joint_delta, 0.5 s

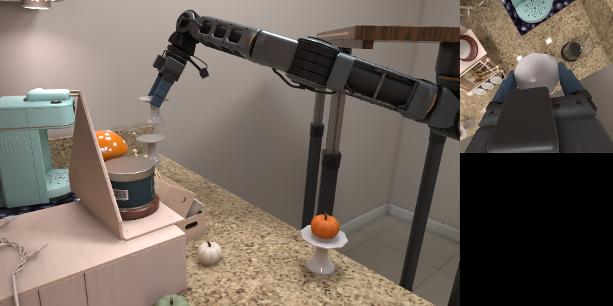R joints 72 107 89 50 102 85 123, 267 -790 260, 21 -45 -87, -91 -41 -1, 84. Torso joints 292. Camera 1210 -466 420, -95 -11 -31, -12 99 2

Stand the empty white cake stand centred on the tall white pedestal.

R533472514452515459529491
